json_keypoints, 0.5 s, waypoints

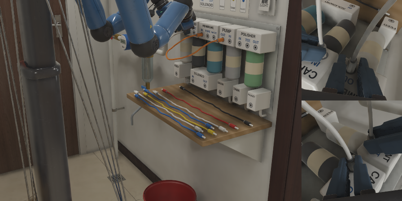R 586 145 308, 51 61 -61, 0 71 71, 13. L 587 213 307, 46 -31 -83, 1 94 -34, 23. Base. Camera -398 -1253 590, 46 82 -34, 87 -50 -2
{"right": {"points": [525.2, 71.6, 381.2, 585.7, 133.1, 296.3, 585.8, 156.3, 319.5]}, "left": {"points": [532.1, 250.1, 407.4, 587.2, 233.0, 300.1, 586.6, 192.9, 314.6]}, "base": [0.0, 0.0, 0.000]}

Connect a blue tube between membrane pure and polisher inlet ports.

{"right": {"points": [519.0, 67.5, 385.0, 579.1, 124.0, 294.6, 579.1, 157.8, 328.4]}, "left": {"points": [526.9, 252.8, 410.8, 582.6, 234.5, 304.0, 581.9, 195.8, 318.2]}, "base": [-0.4, 0.0, 0.000]}
